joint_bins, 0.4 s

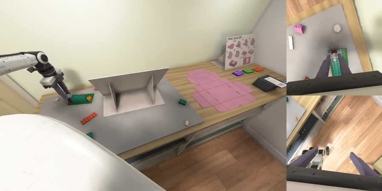R joints 115 79 -87 120 -71 111 -126, 331 -361 306, 0 0 -100, -17 -99 0, 128. L joints 63 92 -82 62 100 -74 -86, 294 723 79, 0 1 -100, 81 59 1, 31. Torso joints 393. Base. Head 30 46. Camera 140 40 563, 60 35 -72, 50 -87 0

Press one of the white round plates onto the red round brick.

128 128 128 128 128 128 128 255 120 123 121 123 135 141 128 0 128 128 128 128 128 128
